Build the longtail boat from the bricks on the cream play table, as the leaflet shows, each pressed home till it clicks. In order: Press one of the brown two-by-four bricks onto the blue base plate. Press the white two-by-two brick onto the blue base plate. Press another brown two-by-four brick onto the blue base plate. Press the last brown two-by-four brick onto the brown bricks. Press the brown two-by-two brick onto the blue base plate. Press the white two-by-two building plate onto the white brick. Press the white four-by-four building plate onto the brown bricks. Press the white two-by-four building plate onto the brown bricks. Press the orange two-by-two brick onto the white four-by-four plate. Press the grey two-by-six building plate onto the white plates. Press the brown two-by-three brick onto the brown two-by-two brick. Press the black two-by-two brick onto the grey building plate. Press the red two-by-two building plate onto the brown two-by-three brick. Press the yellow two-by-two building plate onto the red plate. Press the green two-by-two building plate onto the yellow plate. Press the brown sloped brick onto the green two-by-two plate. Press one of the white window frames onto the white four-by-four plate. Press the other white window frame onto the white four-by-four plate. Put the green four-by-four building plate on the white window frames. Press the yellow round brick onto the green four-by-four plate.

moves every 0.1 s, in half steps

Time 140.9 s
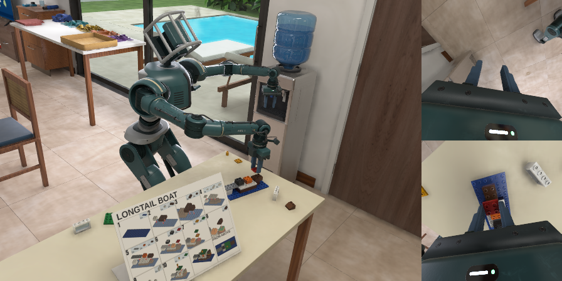C527 R565717609500600501552501414031e492655588 L603701768500600500400500490041e536654799

R533518521498496498500
R514514506500498498500
R504506500
hold
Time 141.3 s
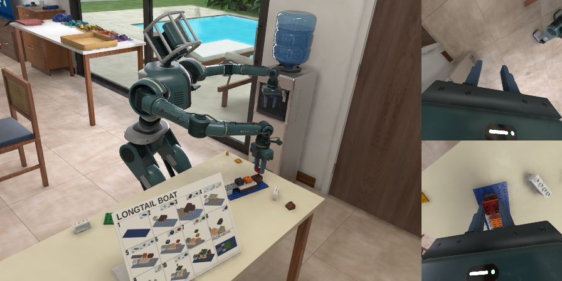C527 R568720611500600500553500415031e496656593 L603701768500600500400500490041e536654799

hold
hold
R500510498
R500522498498500502500
R500528500
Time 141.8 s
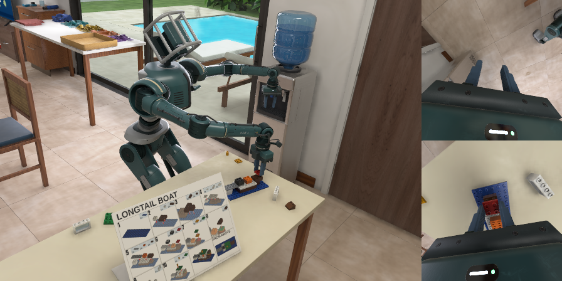C527 R568723611500600500553500415031e496657593 L603701768500600500400500490041e536654799

R500526500
R500516498
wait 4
R500508500
R500512500
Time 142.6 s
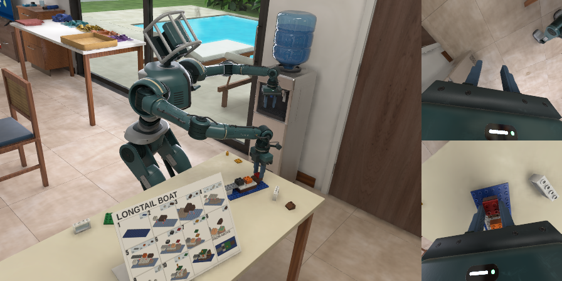C527 R568725611500600499553500415031e496659594 L603701768500600500400500490041e536654799

R500518500
R500522500
hold
hold
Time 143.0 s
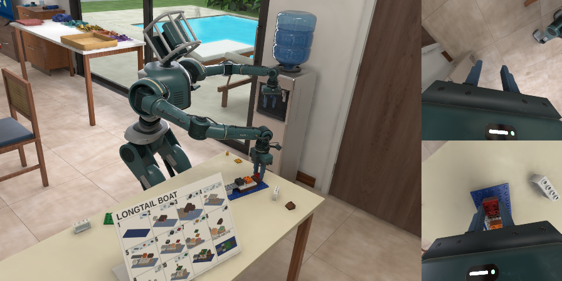C527 R568726611500600499553499415031e497660594 L603701768500600500400500490041e536654799

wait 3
R500508500
R500502500500500500510
hold
R500498500
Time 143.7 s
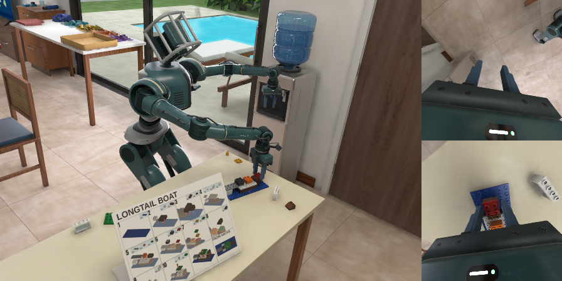C527 R568726611500600499553499415041e496660594 L603701768500600500400500490041e536654799

hold
hold
hold
R500478502e500482496
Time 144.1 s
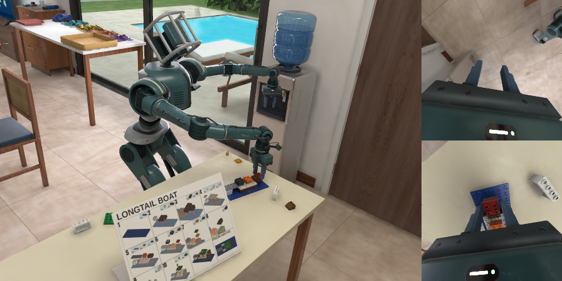C527 R568726611500600499553499415041e496660594 L603701768500600500400500490041e536654799

R498458508500500500513
R489458530
R478474557
R471488583
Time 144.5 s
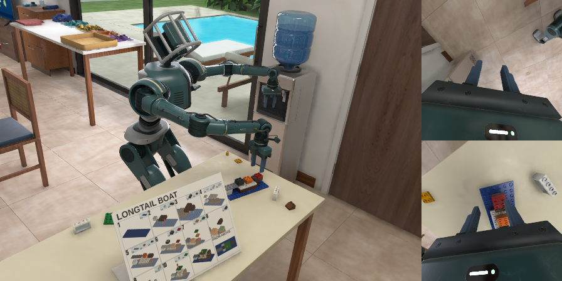C527 R566719617500600499553499415054e496655592 L603701768500600500400500490041e536654799

R463500599502500500500
R461506605
R459506607e515502522
R459504607500502502500e521500531
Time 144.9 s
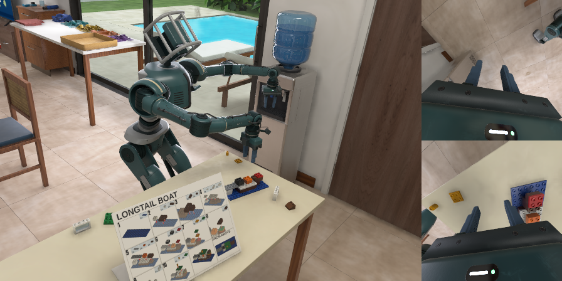C527 R559719636500600500553499415054e498656595 L603701768500600500400500490041e536654799

R461508603e521506535
R465526591e519516535
R472544573e515526534
R483556543e509532526
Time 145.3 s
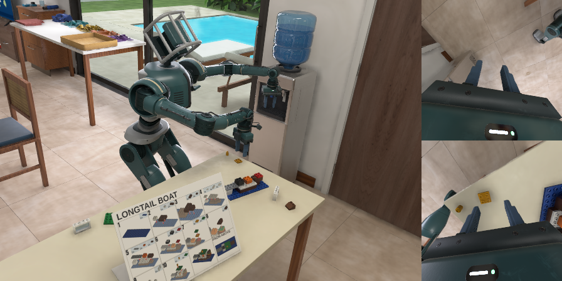C527 R550724658500600499552500415054e502659603 L603701768500600500400500490041e536654799

R493554518e502526514
R498534504
hold
hold
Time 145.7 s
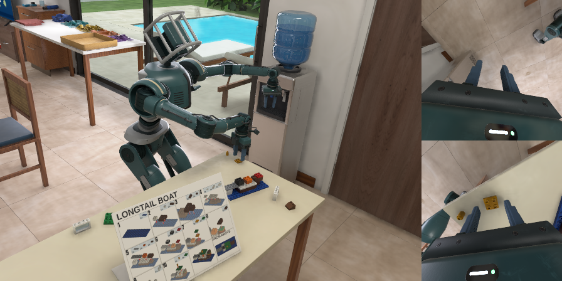C527 R550731661499600500552500415054e502663605 L603701768500600500400500490041e536654799

R500500498
hold
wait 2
R500512500
R500522502
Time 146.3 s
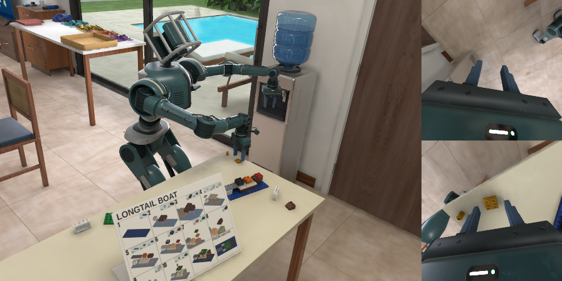C527 R550732661499600500552500415054e502663605 L603701768500600500400500490041e536654799

R500528502500498498500
R500524500
R500516500
hold
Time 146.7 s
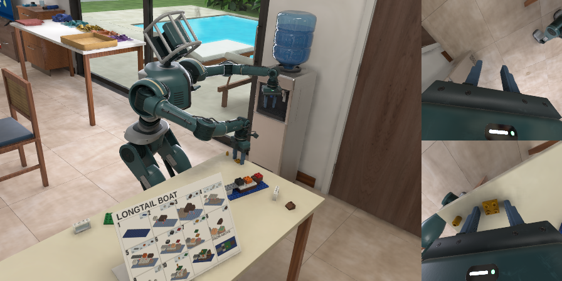C527 R549737661500600500553500415054e502666605 L603701768500600500400500490041e536654799

hold
R500500500500500500460
R500500500500500500460
R500500500500500500464
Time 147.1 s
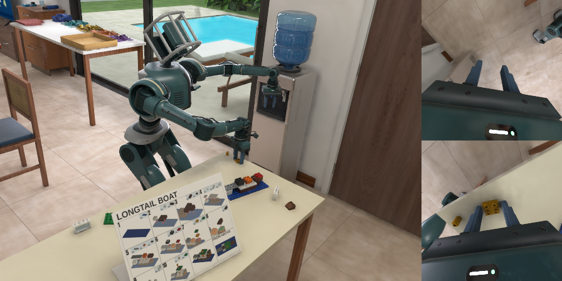C527 R549737661500600500553500415038e502666605 L603701768500600500400500490041e536654799

hold
hold
hold
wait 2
R500478500
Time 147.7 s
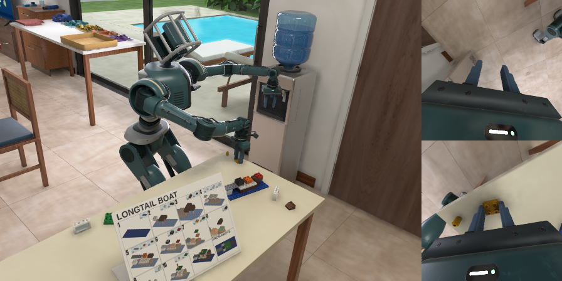C527 R549737661500600500553500415031e502666605 L603701768500600500400500490041e536654799

R500454500
R502430498
R504422492
R511438472
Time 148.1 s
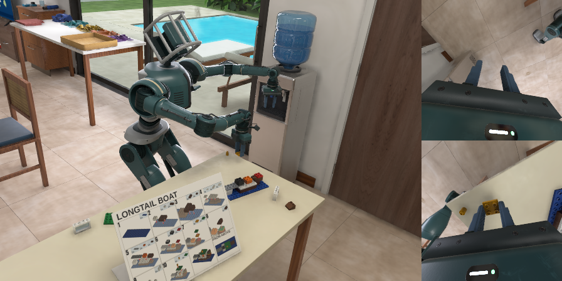C527 R550724660500600500553500415031e502660603 L603701768500600500400500490041e536654799

R520462447
R530482423e483484469
R535490409e481484467
R537494403
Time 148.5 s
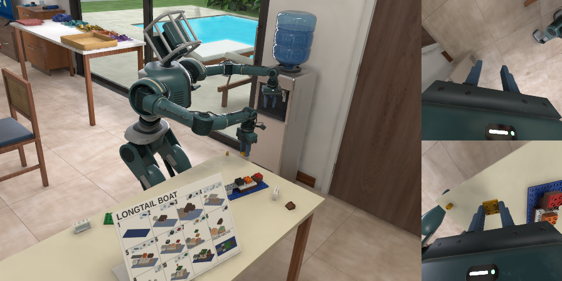C527 R556718645500600500553500415031e499656597 L603701768500600500400500490041e536653799

R537494401
R537492401
R537492403
R533494409
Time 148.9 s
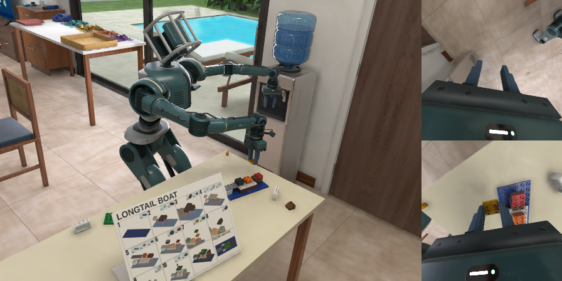C527 R563717624500600500553500415031e496655592 L603701768500600500400500490041e536654799

R529498417
R522508443
R513518470
R506516488
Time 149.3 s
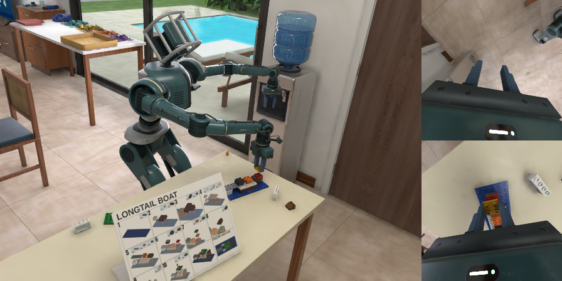C527 R568718611500600500553500415031e496656593 L603701768500600500400500490041e536654799

hold
hold
hold
hold
R498508500
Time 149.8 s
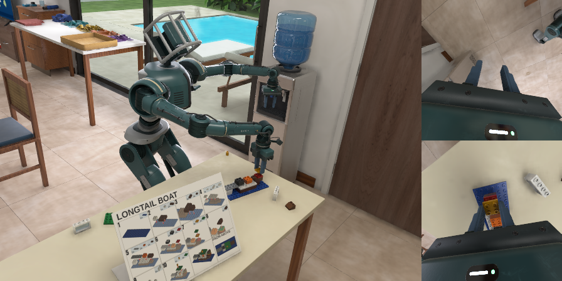C527 R568719611500600500553500415031e496656593 L603701768500600500400500490041e536654799

R498518500
R498522500
R500520500
R500512500
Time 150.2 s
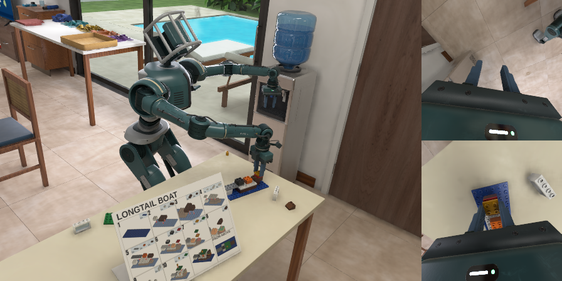C527 R568724611500600500553500415031e496658593 L603701768500600500400500490041e536654799

hold
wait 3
R500506500
R500512500e506496504
R500516500e504500504
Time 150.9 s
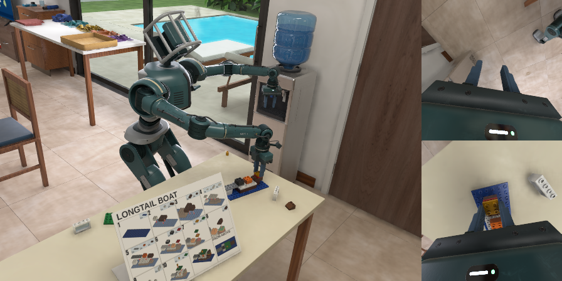C527 R568724611500600500553500415031e496658593 L603701768500600500400500490041e536654799

R500520500
hold
hold
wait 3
R500508500
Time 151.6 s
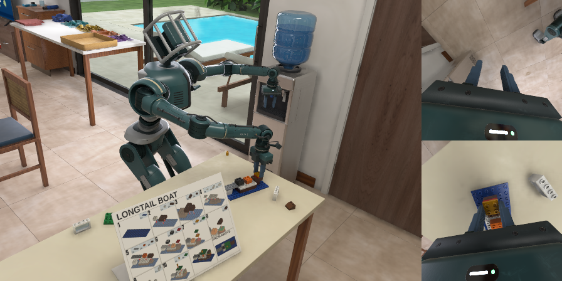C527 R568725611500600500553500415031e496658593 L603701768500600500400500490041e536654799

R500502500500500502510
R500500500
hold
hold
hold
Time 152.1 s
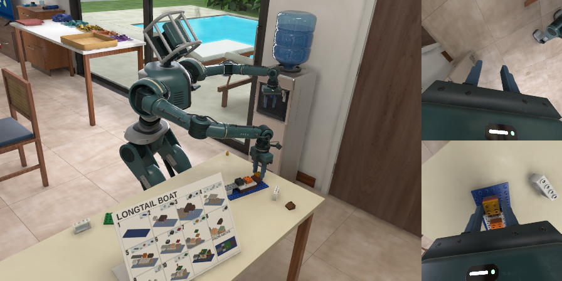C527 R568725611499600500553500415041e496658594 L603701768500600500400500490041e536654799

hold
R498478498
R492456494500500500513
R473458479
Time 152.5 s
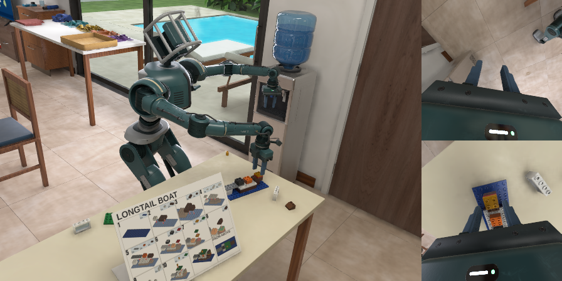C527 R567719610500600500553500415050e496656592 L603701768500600500400500490041e536654799

R451474464500498500500
R430488444
R416498437500496500500e420492427
R412504435e414494433
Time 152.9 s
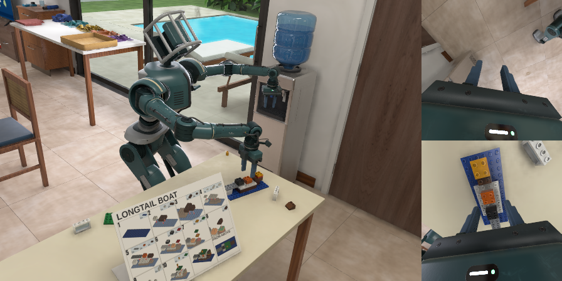C527 R551716598500600499555499416054e482654578 L603701768500600500400500490041e536653799

R410504433502496500500e408494439
R408504431502496502500
R410502433500496502500
R412502435500496502500
